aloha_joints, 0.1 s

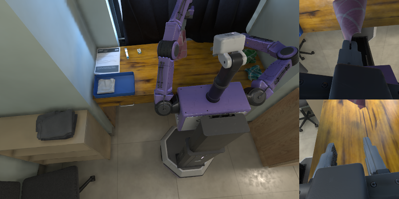R joints 125 50 32 89 31 -75 -88, 532 -186 199, -3 91 -41, 100 4 0, 50. L joints 145 -5 33 43 41 -140 64, 526 74 451, -10 1 -100, -28 -96 2, 2. Torso joints 668. Base. Camera -342 318 1179, 47 0 -88, -8 -100 -4
[2.524, -0.086, 0.570, 0.752, 0.712, -2.441, 1.119, 0.02, 2.179, 0.881, 0.560, 1.545, 0.541, -1.306, -1.542, 0.53, 0.668, 0.000, 0.000, 0.000]

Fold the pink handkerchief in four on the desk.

[2.505, -0.108, 0.523, 0.706, 0.806, -2.504, 1.336, 0.00, 2.178, 0.880, 0.561, 1.545, 0.541, -1.306, -1.543, 0.53, 0.668, 0.000, 0.000, 0.000]
